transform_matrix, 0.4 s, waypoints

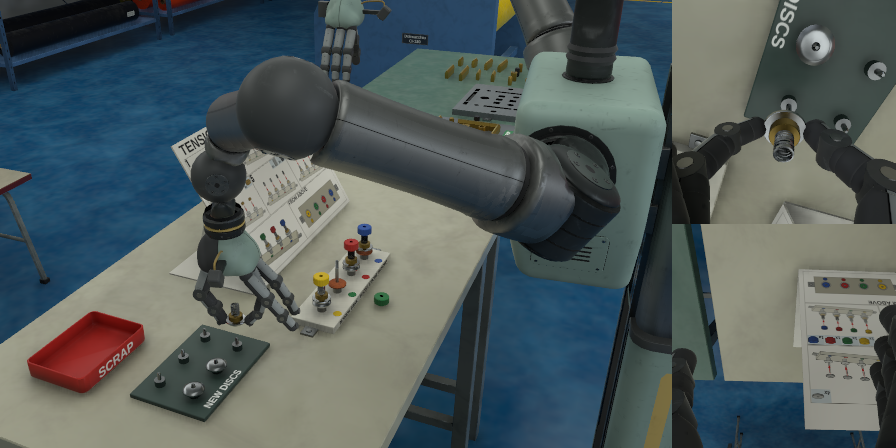R 528 -399 304, 0 0 -100, 0 100 0, 126, tips 0 -75 145, 23 74 147, 0 74 147, -23 74 147. L 518 214 75, -3 0 -100, 98 17 -3, 26, tips 0 23 145, 23 -93 137, 0 -20 146, -23 -87 140. Base. Camera 89 1028 701, 27 -84 -46, -95 -30 -1
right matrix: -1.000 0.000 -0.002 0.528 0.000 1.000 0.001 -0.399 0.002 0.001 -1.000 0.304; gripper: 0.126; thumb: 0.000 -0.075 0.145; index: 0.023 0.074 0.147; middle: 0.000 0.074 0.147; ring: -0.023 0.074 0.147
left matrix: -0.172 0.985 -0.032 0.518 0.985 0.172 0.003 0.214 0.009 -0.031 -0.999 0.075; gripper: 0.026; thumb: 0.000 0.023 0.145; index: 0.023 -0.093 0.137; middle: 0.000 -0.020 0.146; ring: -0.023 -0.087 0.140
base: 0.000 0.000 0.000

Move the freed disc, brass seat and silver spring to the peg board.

right matrix: -1.000 -0.001 -0.001 0.528 -0.001 1.000 0.001 -0.399 0.001 0.001 -1.000 0.304
left matrix: -0.194 0.981 -0.032 0.521 0.981 0.194 0.003 0.210 0.009 -0.031 -0.999 0.061; gripper: 0.011; thumb: 0.000 0.019 0.143; index: 0.023 -0.094 0.137; middle: 0.000 -0.013 0.144; ring: -0.023 -0.088 0.140
